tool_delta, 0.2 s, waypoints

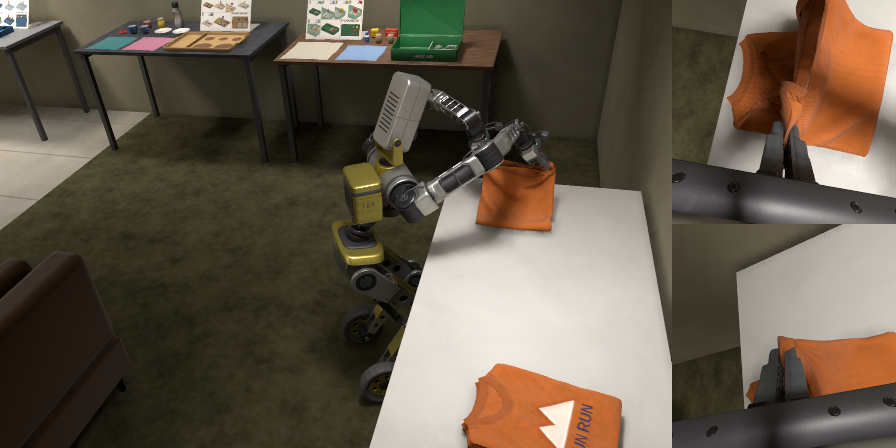R 702 1158 1958, 66 75 -4, -28 20 -94, 5. L 500 1158 2020, 42 90 6, -29 20 -94, 5. Base. Camera 2133, -5 57 82, 100 9 0

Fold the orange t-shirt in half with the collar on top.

R503508501499500501495 L503505500499500502495 B500500510
